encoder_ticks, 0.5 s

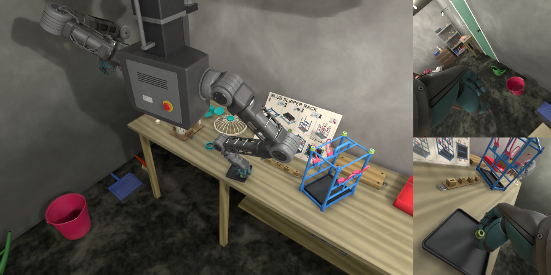R joints 14 51 -88 119 6 -105 164, 178 -266 22, 1 0 -100, 17 -98 0, 25, tips 15 27 125, 24 67 126, 6 67 125, -10 40 66. L joints 43 144 -54 140 108 -101 166, 113 522 453, -1 1 -100, 95 -30 -1, 26, tips 15 -26 124, 24 -68 126, 6 -67 125, -10 -40 66. Torso joints 516. Base. Camera -733 -682 1078, 64 44 -63, 55 -84 -3
2208,2628,1044,3405,2112,854,3909,25,15,27,125,24,67,126,6,67,125,-10,40,66,2532,3691,1433,3644,3274,901,3935,26,15,-26,124,24,-68,126,6,-67,125,-10,-40,66,516,0,0,2048

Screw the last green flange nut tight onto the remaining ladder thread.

2208,2628,1044,3406,2112,855,3909,10,15,33,125,24,58,125,6,61,125,-10,40,66,2532,3691,1433,3644,3274,901,3934,27,15,-25,124,24,-68,126,6,-68,125,-10,-41,65,516,0,0,2048
